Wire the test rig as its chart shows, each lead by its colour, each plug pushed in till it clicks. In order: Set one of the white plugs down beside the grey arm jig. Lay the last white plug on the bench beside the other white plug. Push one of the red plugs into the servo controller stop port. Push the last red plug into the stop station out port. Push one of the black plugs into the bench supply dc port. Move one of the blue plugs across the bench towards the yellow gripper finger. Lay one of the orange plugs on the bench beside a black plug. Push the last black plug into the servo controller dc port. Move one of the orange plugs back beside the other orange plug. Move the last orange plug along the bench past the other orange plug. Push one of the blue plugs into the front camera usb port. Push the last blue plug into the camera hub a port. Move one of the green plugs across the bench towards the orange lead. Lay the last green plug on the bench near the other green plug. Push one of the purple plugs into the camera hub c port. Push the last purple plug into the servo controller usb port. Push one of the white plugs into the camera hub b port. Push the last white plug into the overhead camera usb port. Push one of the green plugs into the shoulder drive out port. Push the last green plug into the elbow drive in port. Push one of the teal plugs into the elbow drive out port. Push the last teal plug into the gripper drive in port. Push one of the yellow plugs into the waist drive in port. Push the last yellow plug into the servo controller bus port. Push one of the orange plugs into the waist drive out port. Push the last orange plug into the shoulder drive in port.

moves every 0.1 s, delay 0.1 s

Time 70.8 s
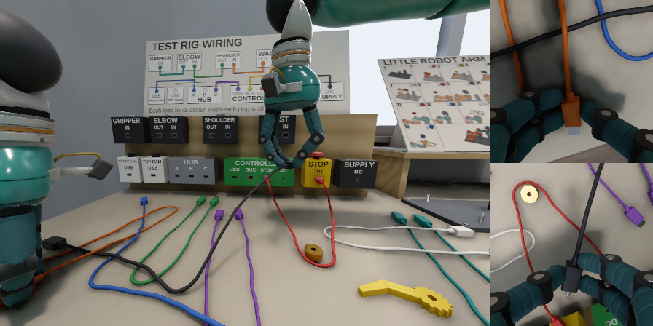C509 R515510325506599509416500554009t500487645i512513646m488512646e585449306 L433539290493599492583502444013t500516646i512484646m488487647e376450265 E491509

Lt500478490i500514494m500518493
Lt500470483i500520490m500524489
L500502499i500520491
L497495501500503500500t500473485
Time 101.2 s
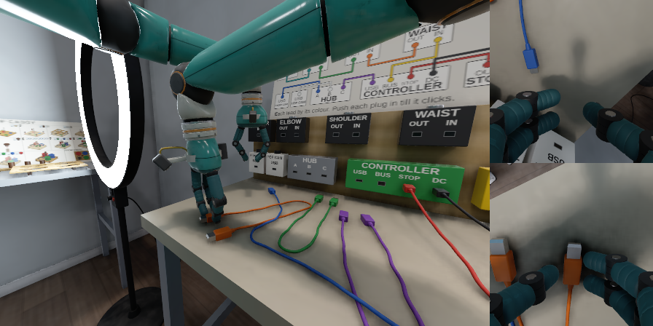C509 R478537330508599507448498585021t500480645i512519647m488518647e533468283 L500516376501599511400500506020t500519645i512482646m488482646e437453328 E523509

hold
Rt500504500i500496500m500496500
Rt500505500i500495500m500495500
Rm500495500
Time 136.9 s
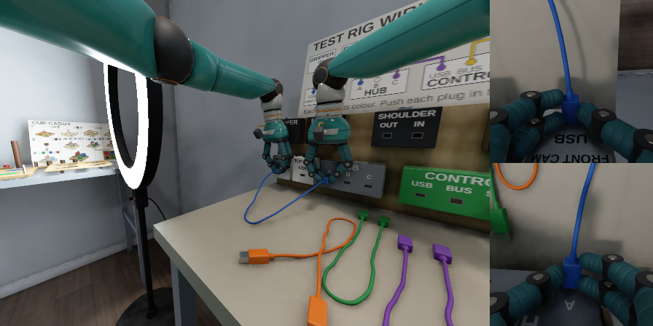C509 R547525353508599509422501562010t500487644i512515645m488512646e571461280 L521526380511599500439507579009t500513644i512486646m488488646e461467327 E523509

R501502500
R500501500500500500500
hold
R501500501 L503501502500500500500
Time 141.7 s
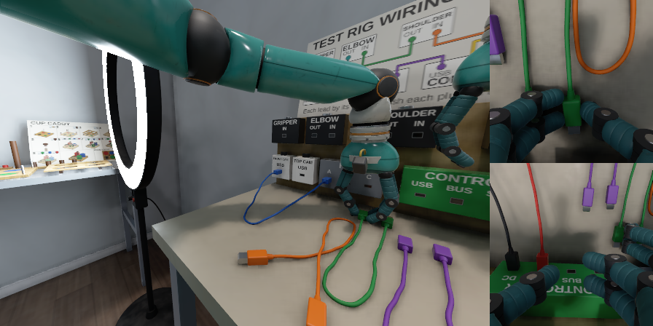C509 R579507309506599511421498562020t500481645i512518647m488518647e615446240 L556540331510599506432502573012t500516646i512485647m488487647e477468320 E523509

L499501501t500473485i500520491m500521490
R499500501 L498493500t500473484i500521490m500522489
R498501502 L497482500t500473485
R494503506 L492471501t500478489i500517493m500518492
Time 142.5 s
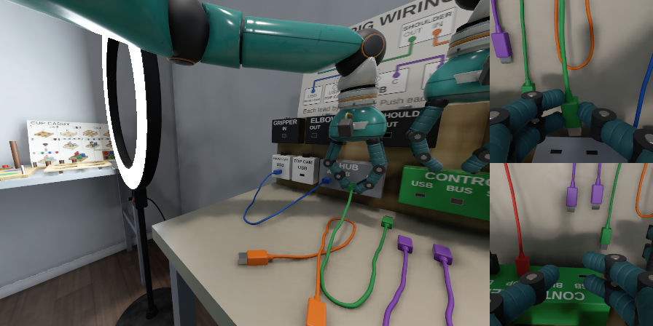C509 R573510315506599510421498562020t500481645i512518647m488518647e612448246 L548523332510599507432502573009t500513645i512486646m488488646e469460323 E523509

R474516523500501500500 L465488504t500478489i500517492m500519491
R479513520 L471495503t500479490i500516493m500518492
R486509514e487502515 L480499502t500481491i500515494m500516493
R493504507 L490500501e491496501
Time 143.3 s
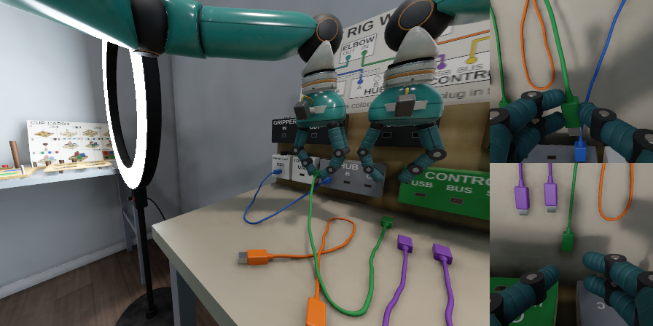C509 R562517325506599510422498562020t500481645i512518647m488518647e601452259 L533518334509599506432502573009t500513645i512486646m488488646e452455327 E523509

hold
hold
L500499500
R500499500 L500499500
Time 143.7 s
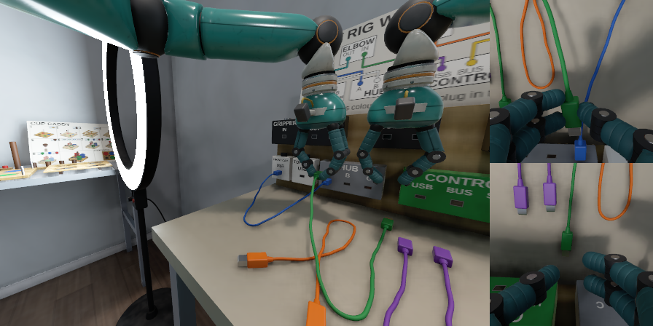C509 R562517325506599509422498562020t500481645i512518647m488518647e601451259 L533519334509599506432502573009t500513645i512486646m488488646e453455327 E523509

R500499500
hold
hold
R503511499500501500500e503510499 Le499506502
R505523498500502500500
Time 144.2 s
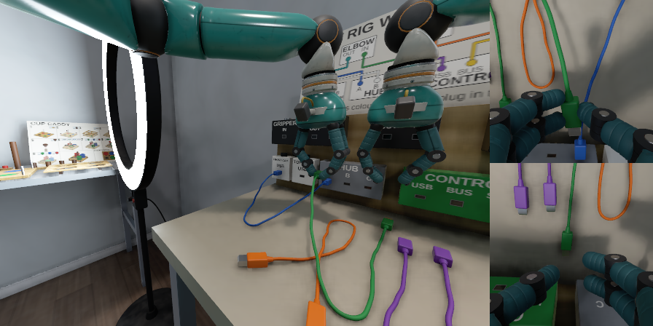C509 R562517325506599509422498562020t500481645i512518647m488518647e601451259 L533518334509599506432502573009t500513645i512486646m488488646e453455327 E523509

R505530498
R501528500501501500500
R500534498
R500531499
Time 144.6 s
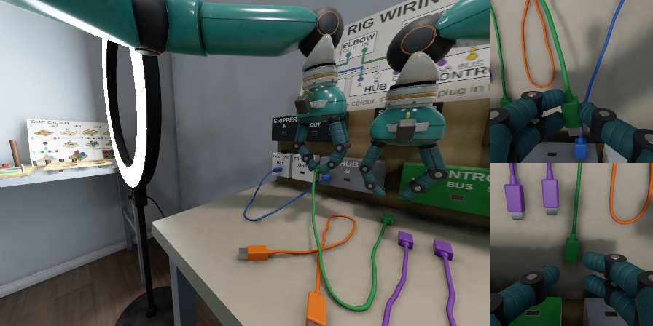C509 R564526325506599509424498564020t500481645i512518647m488518647e603456260 L533516334509599506432502573009t500513645i512486646m488488646e453454328 E523509

R500523500
R500514500
R500506500
Ri500501500
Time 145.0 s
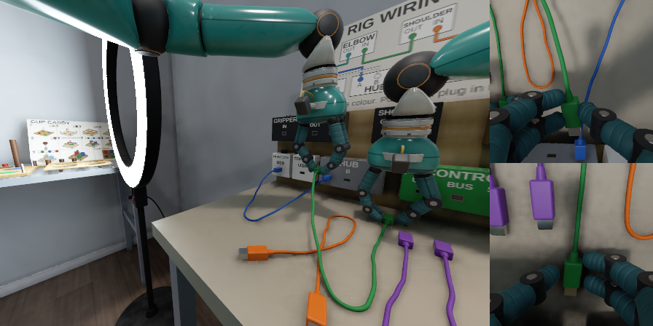C509 R564537324506599509424499565020t500481645i512518647m488518647e603461261 L533516334509599506432502573009t500513645i512486646m488488646e453454328 E523509

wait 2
Rt500504500i500496500m500495500
R500501500
Rt500504500m500495500
Rt500504500i500495500m500495500
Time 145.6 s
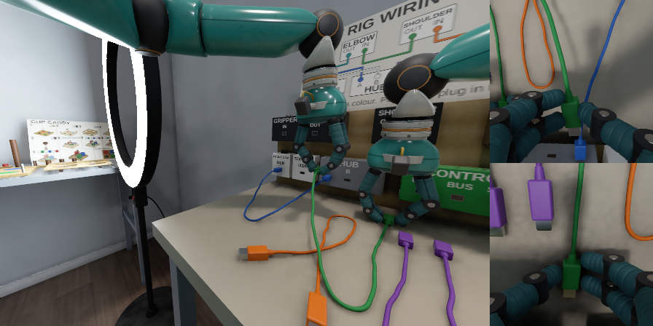C509 R564537325506599510424498565015t500484645i512516646m488515647e604461261 L533516334509599506432502573009t500513645i512486646m488488646e453454328 E523509

Rt500504499i500497499m500496499
Rt500515493i500489495m500489495
Rt500525486i500481491m500481490
Rt500527484i500479490m500479489
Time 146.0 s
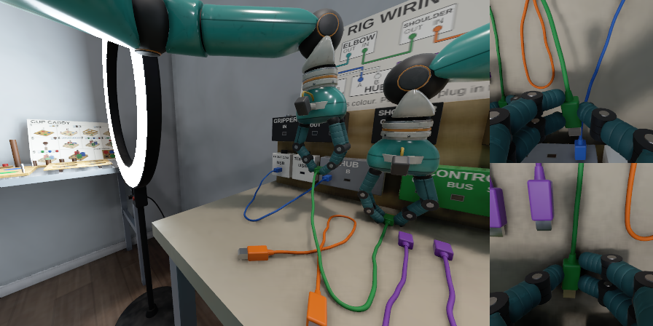C509 R564537324506599510424498565011t500486645i512514646m488512646e603461261 L533516334509599506432502573009t500513645i512486646m488488646e453454328 E523509

R500496500t500524487i500481492m500481491 L500494500
R500488500t500517492i500487495m500485494e499490499 L500483500
R499475500500499500500 L499469500500499500500
R498463500 L498457499500498500500
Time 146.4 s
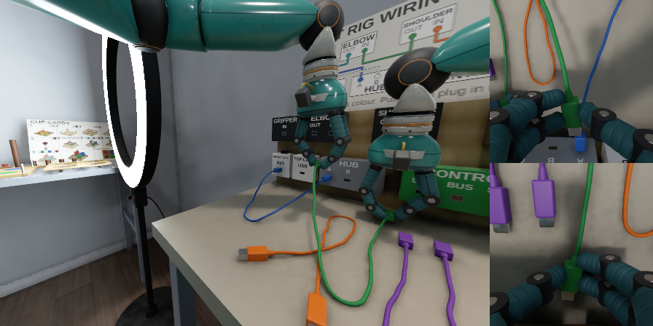C509 R564534324506599510423498564008t500487644i512513645m488512646e603460261 L533511334509599506432502573009t500513645i512486646m488488646e453453327 E523509

R497455500499497500500 L496455497500497500500t500482492i500516493m500517493
R496450500499495500500 L494458495500495500500e496476493
R493449500500493500500 L491469494500493500500e494482495
R491449500500492500500 L489481492500491500500e492488497
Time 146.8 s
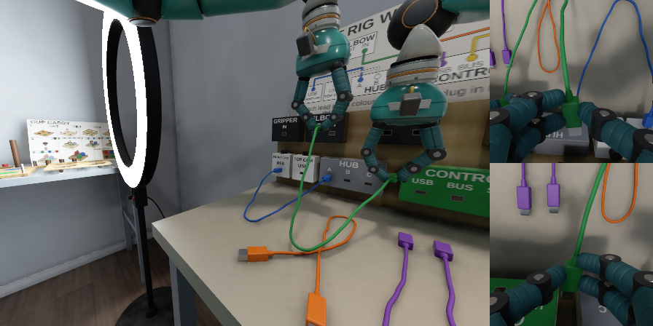C509 R562513324505599509420498560008t500487644i512513645m488512646e603451259 L531492333509599506427502569009t500514645i512486646m488488646e451443325 E523509

R488452500499489500500 L486492490500489501500
R485455500499486500500e489480501 L483497488500486501500
R483466499500484500500e489483502 L481500486500484500500
R481480499500483500500 L480500485500483500500
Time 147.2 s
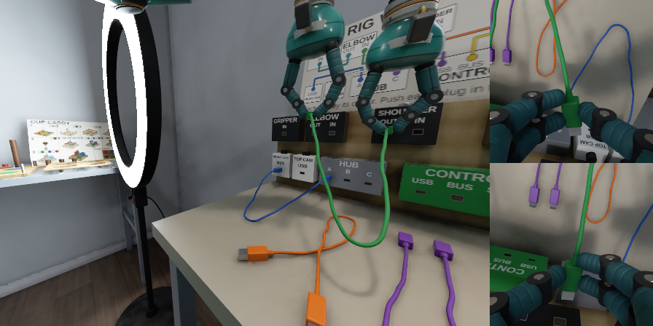C509 R556493324503599510410498544008t500487644i512513645m488512646e599442259 L524489328507599508416502554009t500514645i512486646m488488646e446439324 E523509

R481492499500483500500 L479500485500482501500
R481498499500483500500 L480501485499482501500
R480500499499483500500 L481500485499482500500
R480500499499483500500 L481500485500482500500
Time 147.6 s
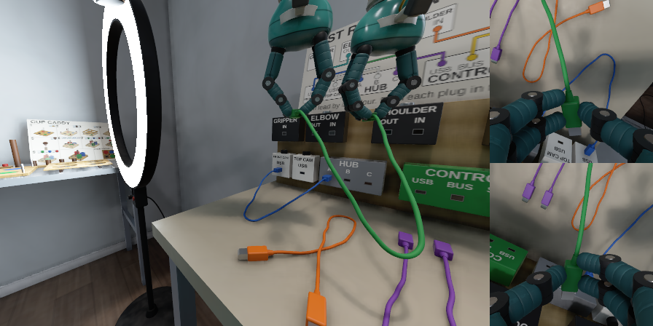C509 R548489324501599511402499519008t500487644i512513645m488512646e596440261 L515489322504599510404501529009t500514645i512486646m488488646e439437323 E523509

R479500499500483500500 L480500485500483501500e486491495
R480500499500483500500 L481500485499483501500
R479500498500483500500 L482500485499482501500
R479500498500483500500 L482500485500482501500
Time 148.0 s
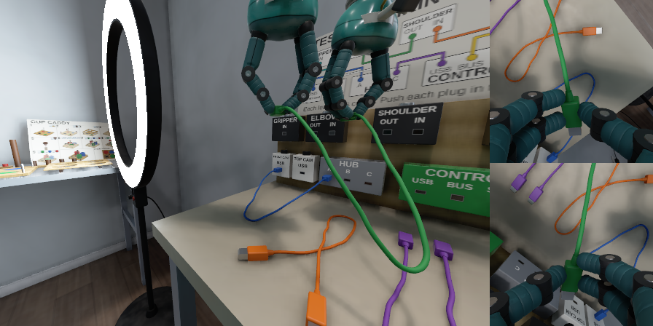C509 R538489323498599510400499492008t500487644i512513645m488512646e592440264 L506489315501599511400501502009t500514645i512486646m488488646e432433321 E523509

R478501499500483500500e489499507 L483500485500482500500
R478500499500483500500 L483500485500482500500
R478500499500483500500 L483500486499483501500
R477500499500482500500 L483500486499483501500
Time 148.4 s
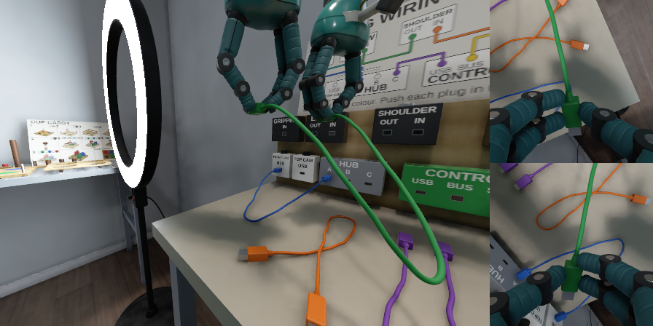C509 R529489322496599509406499466008t500487644i512513645m488512646e587441268 L498489308498599511403501475009t500514645i512486646m488488646e427431320 E523509

R477500498500482500500 L484500486500482500500
R477500498500483500500 L484500485500482500500
R477501498500483500500 L484500486499482501500
R477502498500483500500 L485501486499483501500e491494494
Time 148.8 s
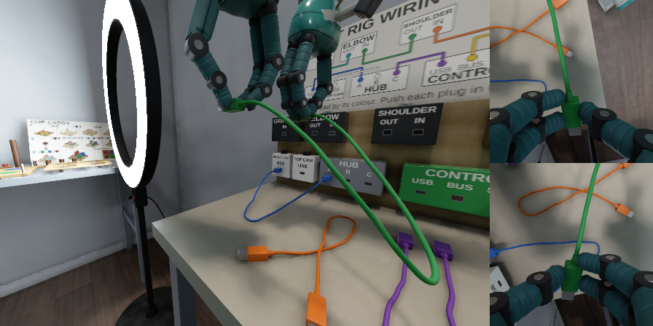C509 R518489322494599508418499442008t500487644i512513645m488512646e581442271 L491489302495599510413500450009t500514645i512486646m488488646e423429318 E523509

R481507498500487500500e489502506 L488507489500486500500e492496495
R488515498501492500500e495505504 L493516494500492500500
R492522501e497510505 L494522500500496500500
R491524507e492511507 L492524506500497500500
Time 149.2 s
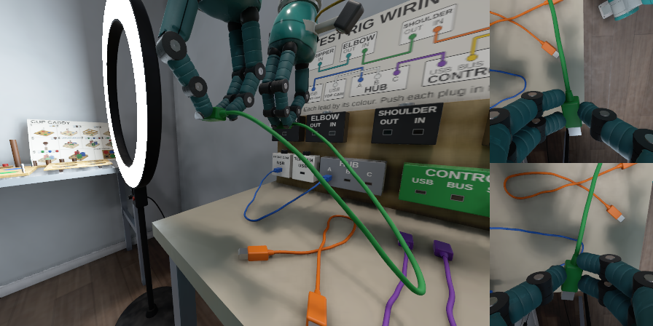C509 R511494321493599508429500429008t500487644i512513645m488512646e576444274 L486494298493599508424500436009t500514645i512486646m488488646e420428316 E523509

R486526512499501501500 L488526513500497500500
R481532515499501501500 L484533517500497499500
R479535518500501501500 L482537519500497499500
R479538519500502501500 L481539519501497499500
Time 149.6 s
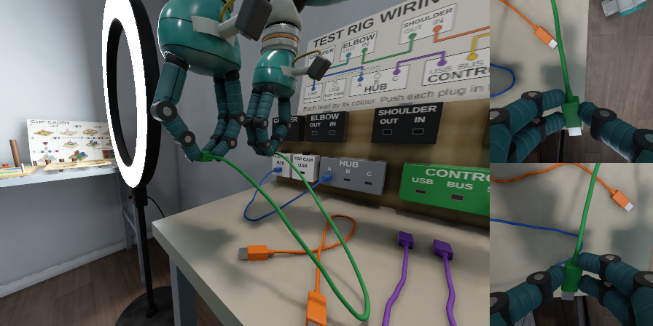C509 R504507327492599506429499430008t500487644i512513645m488512646e571450278 L481507304493599508427500432009t500514645i512486646m488488646e414435318 E523509

R480538517t500520490i500484494m500483492 L482538518501497499500t500479490i500518492m500519491
R481537515t500523488i500482492m500481491e475520507 L484537516t500476488i500520491m500521490e486517499
R484536513t500525486i500481491m500478489e478518505 L487537513501499500500t500474486i500522489m500523488e491514501
R487536511e481520504 L489537511501499500500
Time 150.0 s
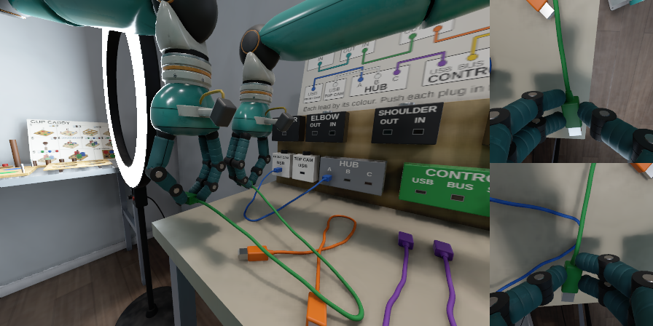C509 R496523334491599506428498431007t500488644i512512645m488513646e559461283 L473524312494599508429501429008t500513645i512488646m488489646e406444318 E523509

R492533507 L492532508t500472484i500519491m500522489
R496525504t500520490i500485494m500482492 L496524505t500475486i500517492m500520490
R498515502t500517492i500488495m500485494 L499515502t500477488i500515493m500518492
R499506500 L500507500t500480490i500513494m500516493
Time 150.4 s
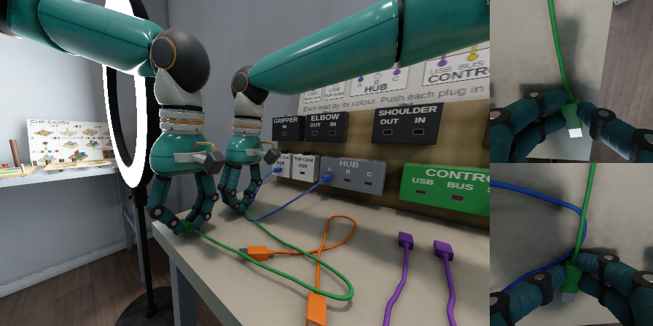C509 R493536337491599506428498431007t500488644i512512645m488513646e553469284 L470537315493599509430501429008t500513645i512488645m488488646e405451320 E523509

R500501500m500484493 Li500513495
Rt500520490i500485494m500482492
Rt500523488i500483493m500480491
Rt500525486i500481491m500478489
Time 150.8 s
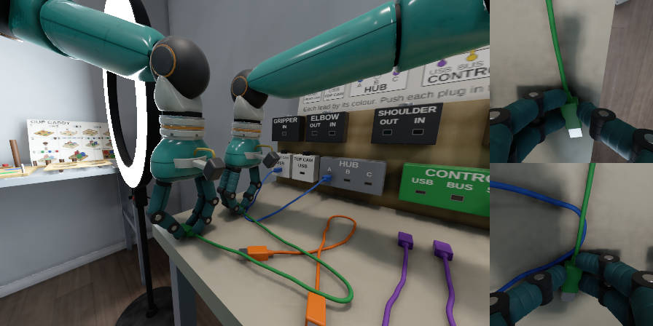C509 R492537337491599507427498431008t500488644i512512645m488513646e553470284 L470538315493599509430502429008t500513645i512487646m488488647e405452320 E523509

hold
L499500500
hold
hold
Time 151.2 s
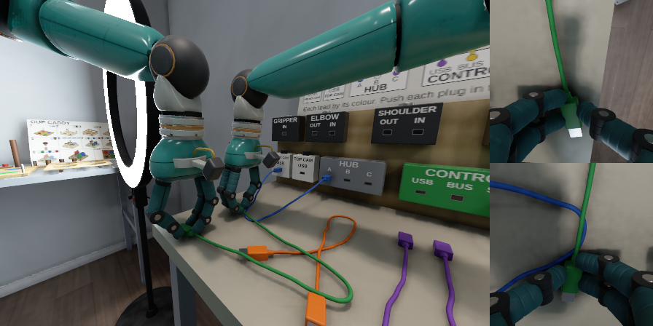C509 R492537337491599507427498431007t500488644i512511645m488513646e553470284 L470538315493599509430502429008t500513645i512488646m488488647e405452320 E523509

hold
hold
hold
hold
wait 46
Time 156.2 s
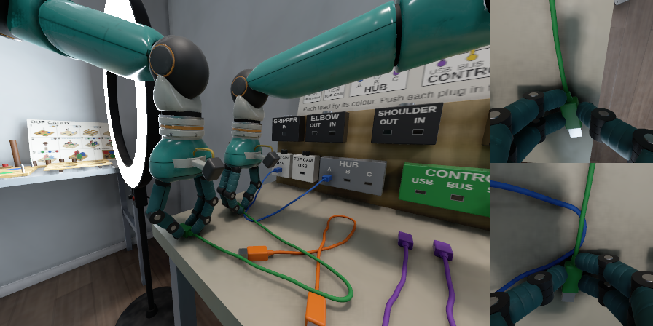C509 R492537337491599507427498431007t500488644i512511645m488513646e553470284 L470538315493599509430502429008t500513645i512488646m488488647e405452320 E523509

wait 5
Rt500524487i500482492m500479490 Lt500481491m500516493
Rt500515492i500489495m500487494 Lt500489495i500508497m500509496
Rt500501499i500501500m500499499 Lt500500499i500499500m500499499
Rt500493501i500507501m500505500 Lt500506501i500494501m500494500
Rt500493502i500507502m500506501 Lt500507501i500494501m500494500
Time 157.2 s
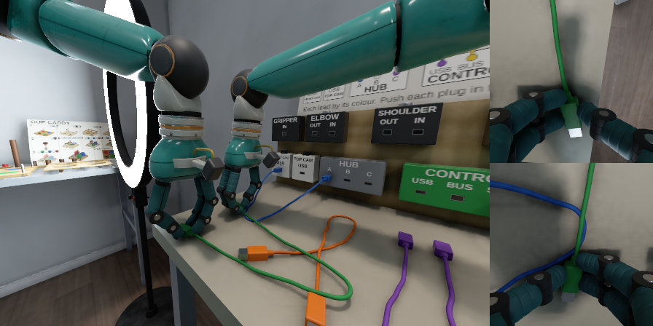C509 R492537337491599507427498431009t500487644i512512645m488513646e553470284 L470538315493599509430502429009t500514645i512487646m488487647e405452320 E523509

Rt500493502i500507502m500506501 Lt500506501i500494501m500494500
Rt500497501m500503500 Lt500503500i500498500m500497500
Lm500499500
Lt500499500
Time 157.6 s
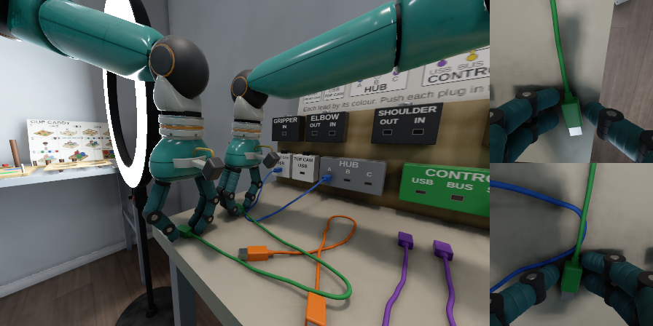C509 R492537337491599507427498431021t500480646i512518646m488519647e553470284 L470538315493599509430502429022t500520645i512481647m488481647e405452320 E523509

hold
Ri500503501
hold
R501497499500501500500 L501497500
R503487499 L502486500500501500500
R507474498500502500500i500500499 L504474500500503500500
R512462495499504500500i500499499m500499500 L508462499500505500500
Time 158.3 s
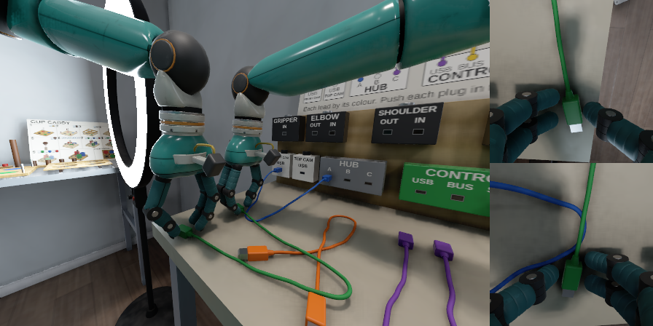C509 R493534337491599507427498432023t500480646i512520647m488519646e554468284 L470535314493599509429502429021t500519646i512481647m488481647e405450320 E523509

R518457492499506500500i500498499e520472495 L513458498500508500500
R528464488500509500500i500499500e532473491 L520465497500513500500
R537476483500512500500e541481488 L527478496500517500500e523488506
R544489480499514500500e546489485 L533490497500520501500e532491510
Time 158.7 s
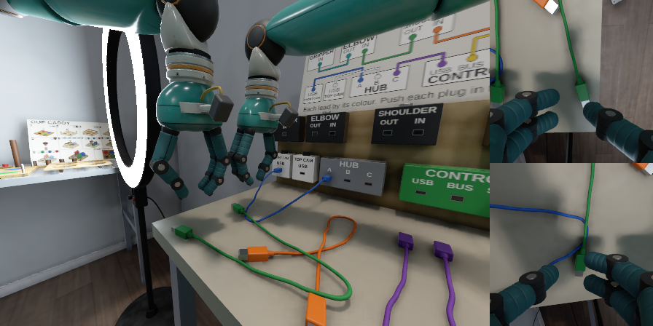C509 R501518333492599508421498439022t500480646i512519646m488518646e564458282 L476519314495599510421502439021t500519646i512481647m488481647e407444318 E523509

R547496478499516500500e548494481 L536497497500522500500
R548501476499516500500e547496478 L538500497499523500500
R547500476500516500500e544494475 L539500498500524500500
R547500475500516500500e541493472 L540500498500524500500
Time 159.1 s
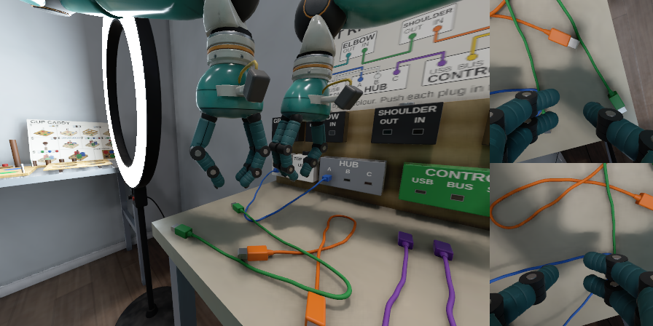C509 R519515325493599509410498456021t500480646i512519646m488518646e584454273 L489516312498599511407502464021t500519646i512481647m488481647e422441323 E523509

R547500474499517500500 L542500498500524499500
R546500474499517500500 L544500498500524499500
R545501474499517499500 L545501498500524500500
R546499473499518499500 L547500498500525500500
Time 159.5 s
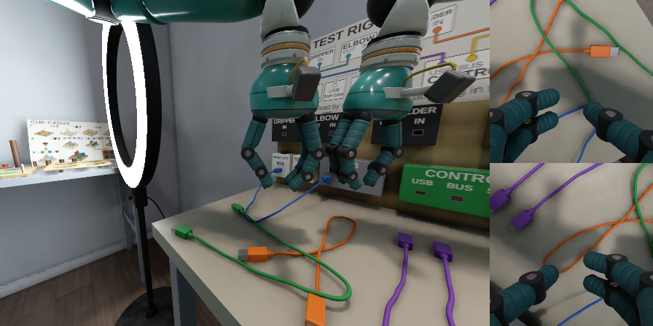C509 R540515313495599510402498480021t500480646i512519646m488518646e602452259 L508516311502599511400502500021t500519646i512481647m488481647e438443326 E523509

R545499472500518500500e529495459 L548500498500525499500e541505497
R544500472500518500500e526494457 L550500498500525499500
R543500473499518500500 L552499498501526499500
R542500475499517500500 L552500498501526499500
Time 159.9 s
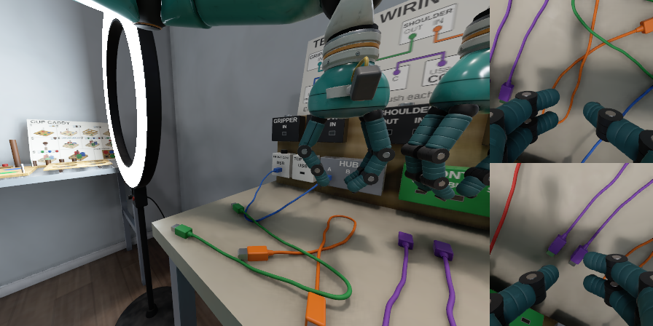C509 R562515300499599512401498511021t500480646i512519646m488518646e616450241 L532516310506600508409502542021t500519646i512481647m488481647e457445324 E523509

R538500477499516500500 L549500497500523499500
R528499482500512499500 L538500497500518499500
R518500488500508499500 L525500498500512499500
R508500495 L511500500501506499500
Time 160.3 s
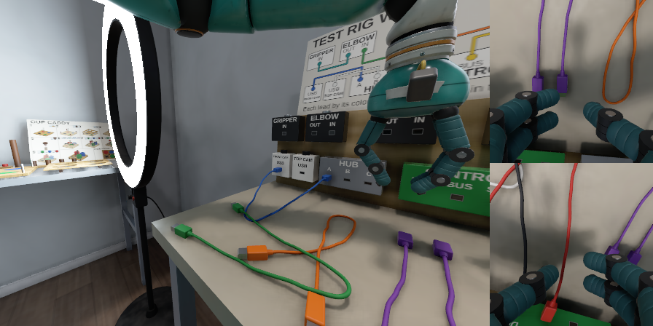C509 R578515290502599511406498534021t500480646i512519646m488518646e622450225 L553516309508599506429502570021t500519646i512481647m488481647e474451320 E523509

R502500499499501500500
hold
hold
hold
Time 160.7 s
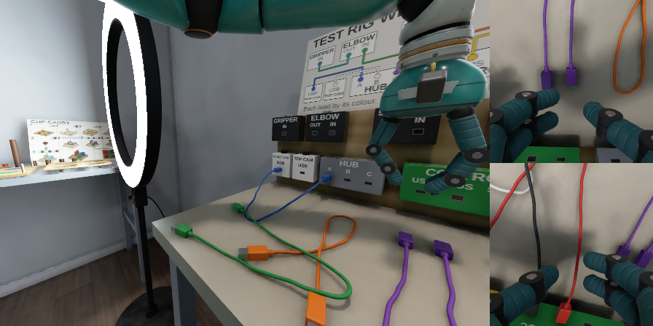C509 R581515288502599510407498537021t500480646i512519646m488518646e623450222 L556516309509599506432502574021t500519646i512481647m488481647e477451319 E523509

hold
hold
R500501500
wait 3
L501511499500502500500e502504500
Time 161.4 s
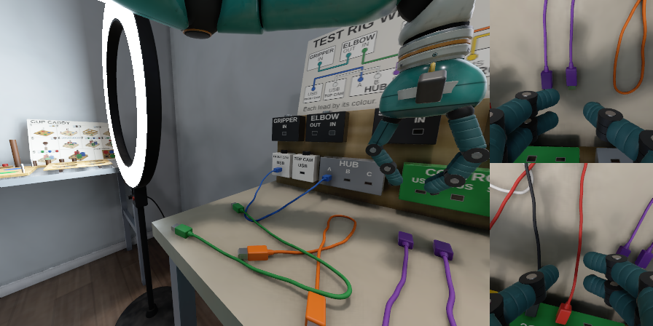C509 R581515288502599510407498537021t500480646i512519646m488518646e623450223 L556516309510599506432502574021t500519646i512481647m488481647e477451319 E523509

L502523498500503500500e504508500
L501531499
L500532500500501500500
L500532500
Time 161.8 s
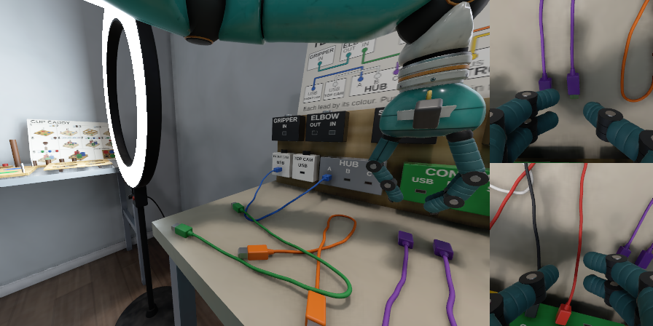C509 R581515288502599510407498537021t500480646i512519646m488518646e623450223 L556522308510599506434502575021t500519646i512481647m488481647e478455319 E523509

L500530500
L500522500
L500513500
L500507500
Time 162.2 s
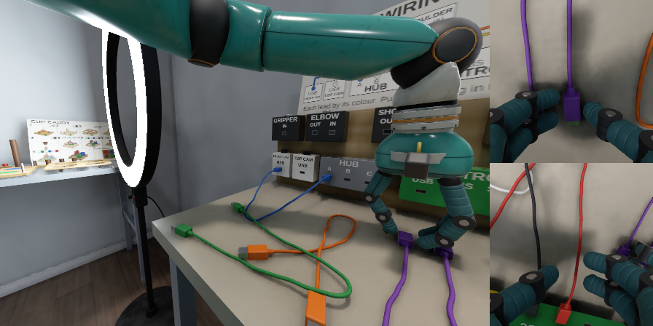C509 R581515288502599510407498537021t500480646i512519646m488518646e623450223 L556536308509599506435502576021t500519646i512481647m488481647e479462320 E523509

hold
hold
hold
Lt500495500i500505500m500505500
hold
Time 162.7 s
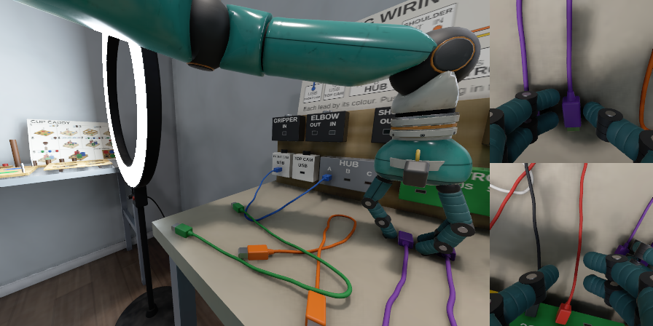C509 R581515288502599510407498537021t500480646i512519646m488518646e623450223 L556538308510599506435502576021t500519646i512482646m488481647e479463320 E523509

Lt500495500m500505500
Lt500495500i500505500m500505500
Lt500499500i500501500m500505500
Lt500489495i500508497m500508497
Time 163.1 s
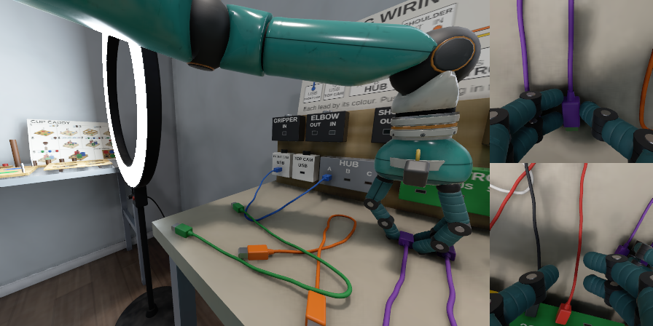C509 R581515288502599510407498537021t500480646i512519646m488518646e623450223 L556538308510599506435502576013t500515646i512485647m488486647e479463320 E523509

Lt500479489i500516493m500515493
Lt500472484i500521490m500521489
L500496500i500521490
L500487500t500474485m500521490
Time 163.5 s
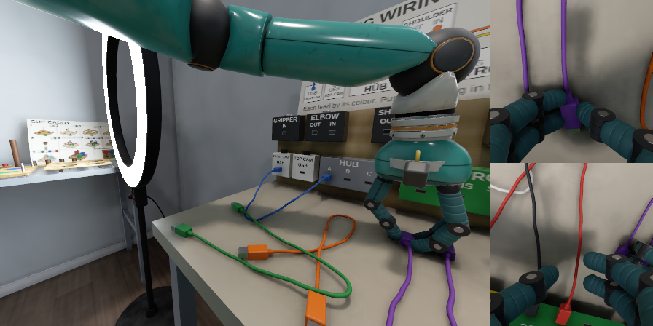C509 R581515288502599510407498537021t500480646i512519646m488518646e623450223 L556538308509599506435502576008t500512644i512488645m488487646e479463320 E523509

R493500506500503500500 L493481503t500479489i500516493m500517492e490486503
R482500516500509500500 L479483509t500482491i500514494m500515493e480485508
R473500524500512500500 L469490515e470488512
R469501527500514499500 L465497518
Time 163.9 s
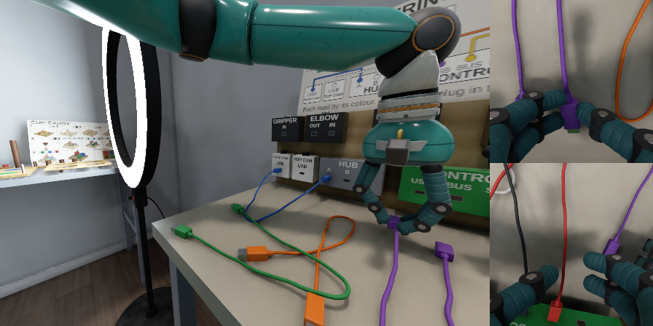C509 R575515293503599510411498545021t500480646i512519646m488518646e621450228 L550532311510599506435502576008t500512644i512487645m488487646e474459322 E523509

R472500525501513499500e482496536 L468499516
R479499519501510500500 L476499511
R487500511500506500500 L486500506
hold
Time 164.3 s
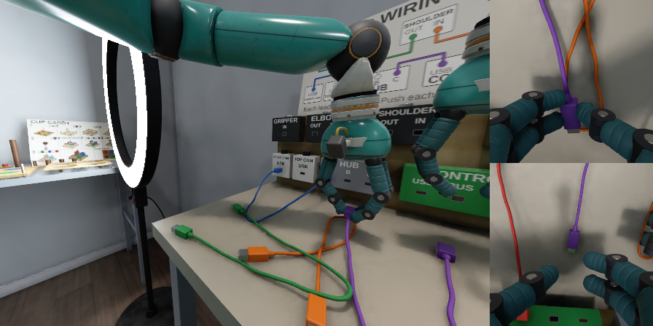C509 R565515302505599509420499560021t500480646i512519646m488518646e614449243 L538531317510599506435502576008t500512644i512487645m488487646e461457326 E523509

hold
hold
hold
R501511499501503500500
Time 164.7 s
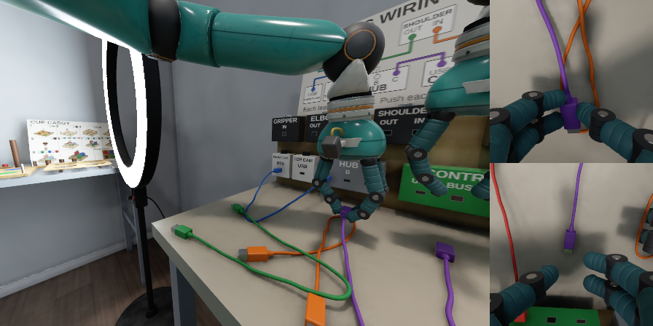C509 R564515303506599509420499560021t500480646i512519646m488518646e613449245 L537531317510599506435502576008t500512644i512487645m488487646e460457327 E523509

R502523499501506500500
R502530499500505501500 L500500500
R501532499
R500533499500501500500
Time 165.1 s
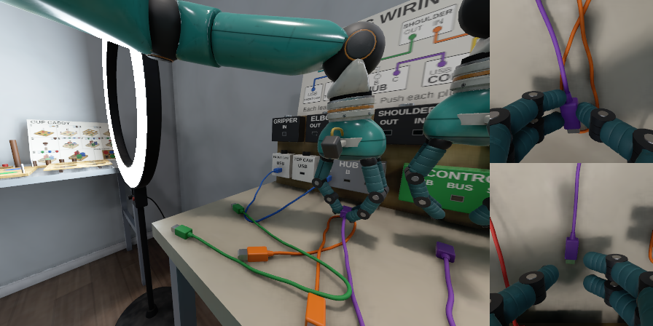C509 R565525302505599509424498565021t500480646i512519646m488518646e614453246 L537531317510599506435502576008t500512644i512487645m488487646e460457326 E523509

R500530500
R500522500
R500513500e499502502
R500506500e499498501
